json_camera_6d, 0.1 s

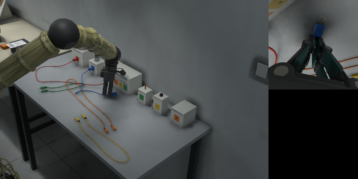R -148 14 1819, -16 84 52, -5 52 -85, 6. Base. Camera 1005, 2 -85 -53
{"arm": {"position": [-0.148, 0.014, 1.819], "rotation": [0.986, 0.164, 0.037, -0.054, 0.516, -0.855], "gripper": 0.006}, "base": [0.000, 0.000, 0.000]}

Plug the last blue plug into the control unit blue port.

{"arm": {"position": [-0.152, -0.012, 1.807], "rotation": [0.987, 0.147, 0.066, -0.019, 0.518, -0.855], "gripper": 0.007}, "base": [0.000, 0.000, 0.000]}
